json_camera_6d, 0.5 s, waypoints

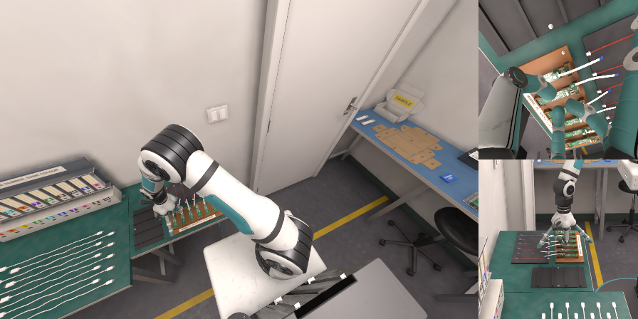R -353 274 872, -1 63 78, 81 -45 37, 18, tips 0 -17 133, 113 -37 129, 10 14 133, -10 14 133, -113 -37 129. Base. Camera 1731, 0 -63 -77
{"arm": {"position": [-0.353, 0.274, 0.872], "rotation": [-0.587, -0.630, 0.509, 0.810, -0.452, 0.374], "gripper": 0.018, "thumb": [0.000, -0.017, 0.133], "index": [0.113, -0.037, 0.129], "middle": [0.010, 0.014, 0.133], "ring": [-0.010, 0.014, 0.133], "little": [-0.113, -0.037, 0.129]}, "base": [0.000, 0.000, 0.000]}

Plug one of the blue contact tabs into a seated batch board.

{"arm": {"position": [-0.340, 0.251, 0.881], "rotation": [-1.000, -0.003, -0.003, 0.000, -0.772, 0.635], "gripper": 0.019, "thumb": [0.000, -0.018, 0.133], "index": [0.113, -0.037, 0.129], "middle": [0.010, 0.014, 0.133], "ring": [-0.010, 0.014, 0.133], "little": [-0.113, -0.037, 0.129]}, "base": [0.000, 0.000, 0.000]}
